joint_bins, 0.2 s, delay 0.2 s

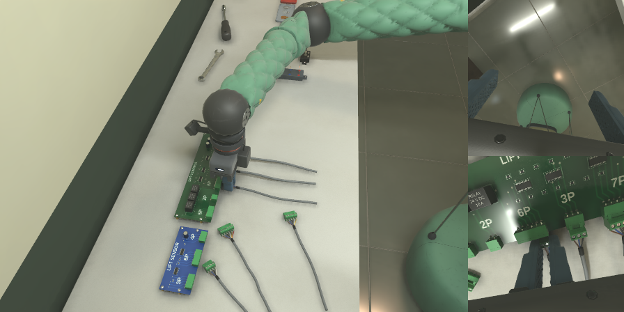R joints 67 52 -62 90 -105 99 -97, 850 -404 815, 0 0 -100, -76 -65 0, 9. L joints 76 38 -58 108 86 -116 66, 733 155 993, 0 0 -100, 0 -100 0, 110. Torso joints 531. Camera 1154 99 1532, -36 -58 -73, -83 55 -2

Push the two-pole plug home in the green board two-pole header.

131 128 129 130 130 132 130 0 128 128 128 128 128 128 128 255 128
